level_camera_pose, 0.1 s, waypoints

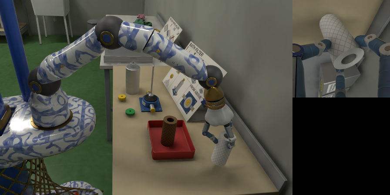R 310 541 601, 38 92 -8, 90 -39 -18, 48, tips 0 -28 143, 32 16 146, -30 14 145. Base. Camera 691, 3 54 84, 100 -6 0
R577635400538592492590461482048t500500500i500500500m500500500 B500500500

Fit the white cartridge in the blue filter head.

R576630405539592491590460481033t500520491i460480477m539486478 B500499500
